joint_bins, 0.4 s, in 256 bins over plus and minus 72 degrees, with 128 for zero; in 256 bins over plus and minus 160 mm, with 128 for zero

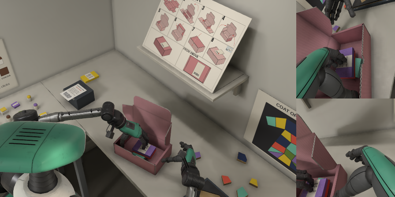R joints 25 33 -18 105 61 -46 45, 568 -93 898, 9 85 -51, 99 -10 0, 96, tips 15 -12 123, 21 106 124, 4 106 125, -13 107 122, -28 101 104. L joints 62 44 -59 105 67 -65 -2, 513 82 861, -1 3 -100, -60 80 4, 77, tips 15 -1 124, 21 -92 125, 4 -94 126, -13 -93 122, -27 -94 107. Torso joints 223. Base. Camera -155 -522 1972, 58 45 -68, 62 -78 0

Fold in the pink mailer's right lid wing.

129 129 127 121 150 125 103 255 128 128 128 128 128 128 128 128 128 128 128 128 128 128 128 128 128 128 128 128 128 128 208 128 128 128 128 128 128 128 129 128 128 128 128 128 128 128 128 128 128 128
